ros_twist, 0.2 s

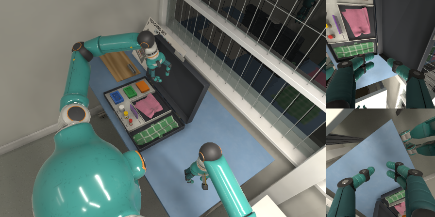R 358 -160 225, 1 0 -100, -86 50 -1, 26, tips 0 -22 145, 12 21 146, -12 21 146. L 487 312 337, 34 -13 -93, 93 -8 35, 29, tips 0 24 145, 12 -23 147, -12 -23 147. Base. Camera 5 -327 1129, 38 47 -80, 84 -54 7

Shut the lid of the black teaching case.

right_twist: {linear: {x: 0.000, y: 0.000, z: 0.000}, angular: {x: 0.00, y: 0.00, z: 0.00}}
right_gripper: {position: 0.026}
right_thumb: {thumb_x: 0.000, thumb_y: 0.000, thumb_z: 0.000}
right_index: {index_x: 0.000, index_y: 0.000, index_z: 0.000}
right_middle: {middle_x: 0.000, middle_y: 0.000, middle_z: 0.000}
left_twist: {linear: {x: 0.087, y: 0.091, z: 0.095}, angular: {x: -0.15, y: 0.01, z: 0.36}}
left_gripper: {position: 0.030}
left_thumb: {thumb_x: 0.000, thumb_y: 0.000, thumb_z: 0.000}
left_index: {index_x: 0.000, index_y: 0.000, index_z: 0.000}
left_middle: {middle_x: 0.000, middle_y: 0.000, middle_z: 0.000}
cmd_vel: {linear: {x: 0.000, y: 0.000}, angular: {z: 0.00}}
